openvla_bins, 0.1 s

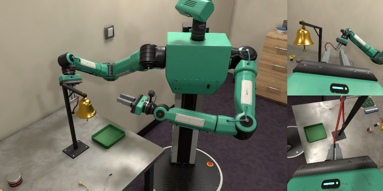R -372 11 1420, 21 97 -8, -75 11 -65, 5. L -109 12 1281, -93 -32 17, 31 -45 84, 31. Camera 987, 0 -85 -52

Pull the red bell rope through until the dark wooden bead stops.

128 136 136 135 139 128 0 129 128 127 128 128 128 71
